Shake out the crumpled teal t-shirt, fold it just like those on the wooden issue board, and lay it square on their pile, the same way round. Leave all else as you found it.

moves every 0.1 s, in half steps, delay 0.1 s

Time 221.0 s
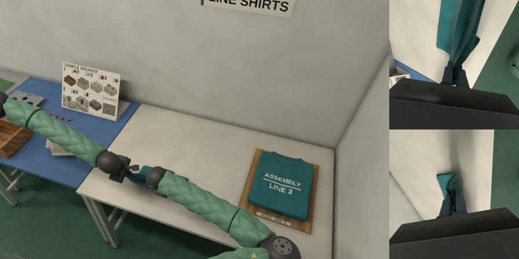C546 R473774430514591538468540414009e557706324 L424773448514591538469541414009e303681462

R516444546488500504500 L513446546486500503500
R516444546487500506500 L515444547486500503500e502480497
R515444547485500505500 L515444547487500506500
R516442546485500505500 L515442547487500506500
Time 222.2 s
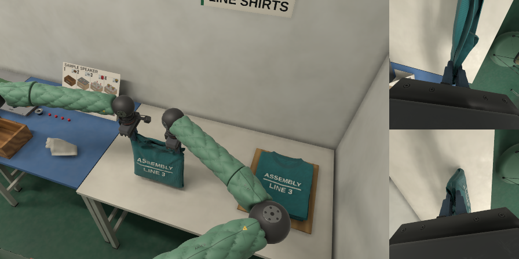C546 R482740455504599512466512407009e550690342 L433740473505599511466512407009e304668460

R504442519488500504500 L503442521490500505500
R504444517488500504500 L502444515488500504500
R503444514489500502500 L501446513489500502500
R501462506 L500466507493500503500
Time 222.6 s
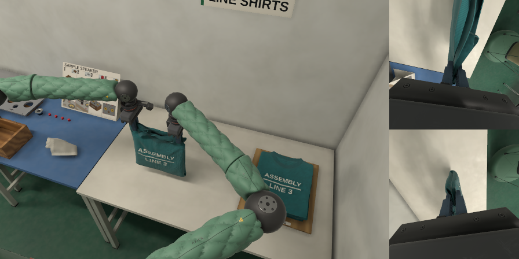C546 R484729459501600503465503406009e547685348 L434729478502600503466503406009e307665459

hold
L498494496
hold
hold
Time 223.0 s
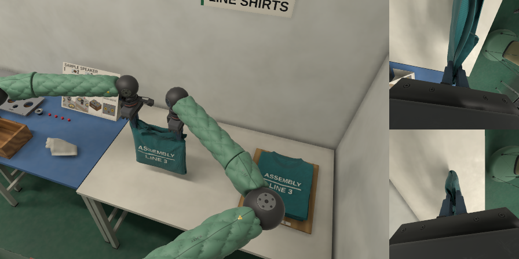C546 R484726459500600502466502406009e546684349 L435726478501600501466501406009e308663459

hold
R497498501 L496498500
R497498501 L496498500
L496498500
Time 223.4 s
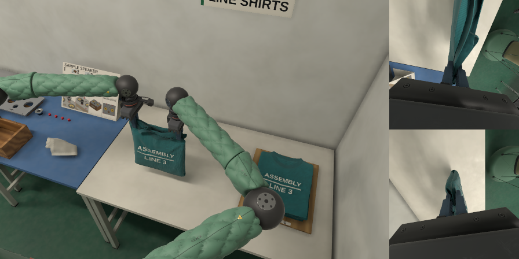C546 R484726460500600501466502406009e546684349 L434726478501600501466501406009e308663459

R497496498
hold
hold
hold
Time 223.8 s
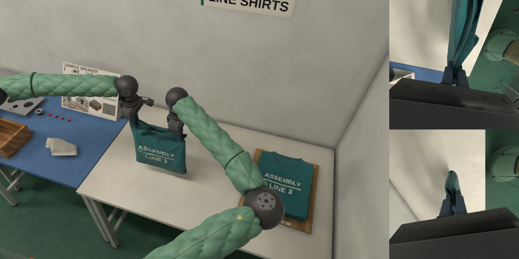C546 R484727460500600502466502406009e546684349 L434726478501600501466501406009e308664459

hold
hold
hold
hold
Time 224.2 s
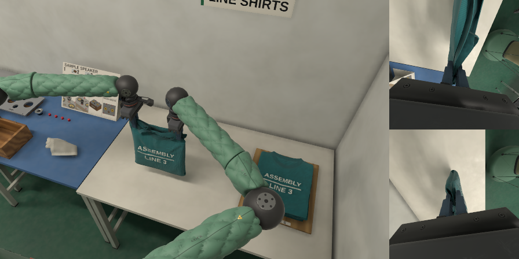C546 R484727460500600502466502406009e546684349 L434726478501600501466501406009e308664459

hold
hold
hold
hold
